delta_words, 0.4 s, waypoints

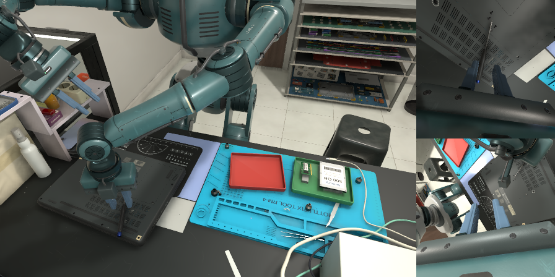R -282 330 495, 48 87 12, -58 42 -69, 28. L -235 550 378, -1 100 0, 100 1 10, 28. Base. Camera 625, -2 67 74, 100 3 0

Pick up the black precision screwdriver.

R left 3 down 11 near 40 tipaway 18 cw 26 tipright 4 L right 0 B500500500
